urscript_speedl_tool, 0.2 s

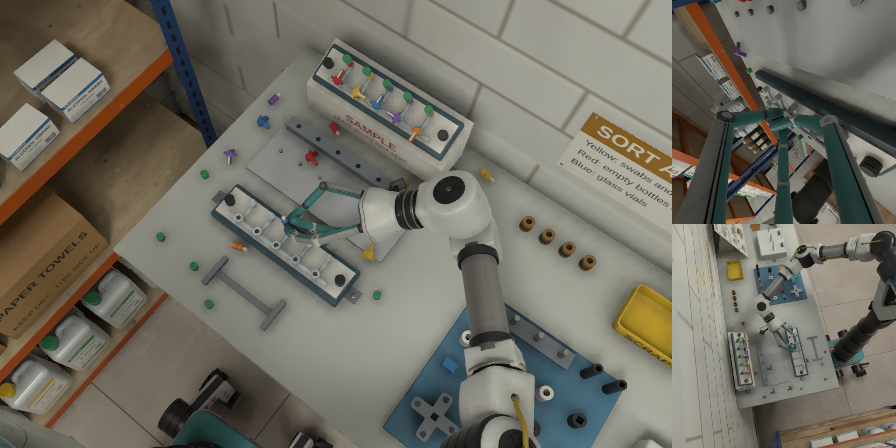R -67 949 389, -85 52 10, 15 41 -90, 14, tips 0 -10 199, -16 -9 182, -11 5 200. Base. Camera 1006, 0 92 38, 100 0 0

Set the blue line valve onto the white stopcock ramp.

speedl(in_tool([0.004, 0.006, 0.001, -0.02, 0.06, -0.02]), a=5)
rq_move(255)
set_thumb([0.000, 0.000, 0.000])
set_index([0.000, 0.000, 0.000])
set_middle([0.000, 0.000, 0.000])
set_base([0.000, 0.000, 0.00])
